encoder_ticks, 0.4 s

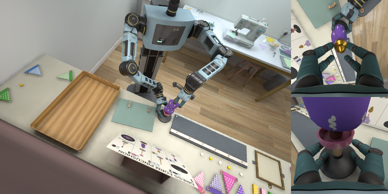R joints 59 12 -122 83 -23 -70 -146, 513 9 41, 92 21 -34, 21 -98 -2, 59, tips 19 -38 131, 19 38 131, -19 38 131, -19 -38 131. L joints 92 13 -88 71 -89 92 -168, 528 26 267, 0 0 -100, -70 72 0, 28, tips 19 23 130, 19 -21 130, -19 -21 130, -19 21 130. Torso joints 777. Base. Camera 865 -350 937, -49 21 -85, 14 98 16
2715,2186,660,2998,1783,1254,390,59,19,-38,131,19,38,131,-19,38,131,-19,-38,131,3090,2193,1043,2853,1030,3100,140,28,19,23,130,19,-21,130,-19,-21,130,-19,21,130,777,0,0,2048

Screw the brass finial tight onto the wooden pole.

2710,2176,656,2979,1791,1262,382,59,19,-38,131,19,38,131,-19,28,131,-19,-40,131,3089,2219,1044,2897,1032,3099,575,35,19,25,132,19,-25,131,-19,-26,132,-19,26,132,776,0,0,2048
